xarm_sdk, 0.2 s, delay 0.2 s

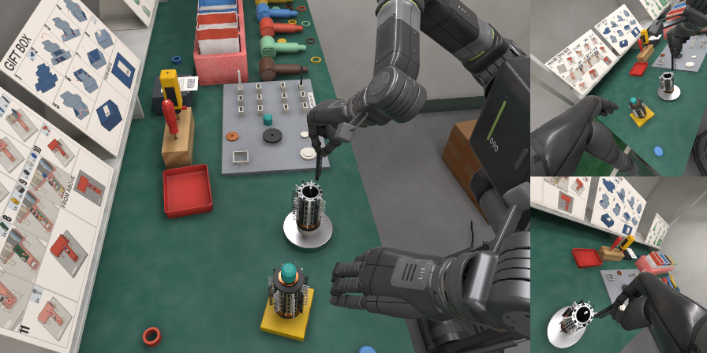R 466 -5 255, 6 -7 -100, 68 -73 9, 0, tips 15 39 124, 17 51 125, 7 45 63, -10 43 56, -22 42 50. L 436 351 333, -9 -15 -98, -86 50 0, 96, tips 15 12 123, 21 -106 124, 4 -106 125, -13 -107 122, -28 -104 102. Base. Camera 594 593 840, -1 -67 -74, -100 6 -3
right.set_servo_cartesian([466.2, -5.2, 254.9, 174.9, 0.3, 43.3])
right.set_gripper_position(0)
right.move_thumb(15.1, 38.6, 123.7)
right.move_index(16.6, 51.4, 125.2)
right.move_middle(6.7, 44.7, 63.2)
right.move_ring(-9.9, 42.9, 55.7)
right.move_little(-21.9, 41.6, 50.4)
left.set_servo_cartesian([436.4, 350.9, 333.0, 179.8, -10.2, -120.1])
left.set_gripper_position(850)
left.move_thumb(15.1, 12.0, 123.1)
left.move_index(21.1, -105.7, 124.2)
left.move_middle(4.0, -106.2, 125.3)
left.move_ring(-12.5, -106.9, 121.5)
left.move_little(-28.1, -104.4, 102.2)
base.move(0.0, 0.0, 0.0)

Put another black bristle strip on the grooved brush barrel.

right.set_servo_cartesian([466.7, -3.7, 248.4, 174.9, 0.2, 43.3])
right.set_gripper_position(4)
right.move_thumb(16.1, 50.3, 119.6)
right.move_index(18.6, 39.5, 120.3)
right.move_middle(6.7, 44.8, 63.1)
right.move_ring(-10.0, 43.2, 55.6)
right.move_little(-21.5, 41.6, 50.3)
left.set_servo_cartesian([436.1, 351.4, 333.0, 179.9, -10.3, -120.1])
base.move(0.0, -0.1, 0.0)
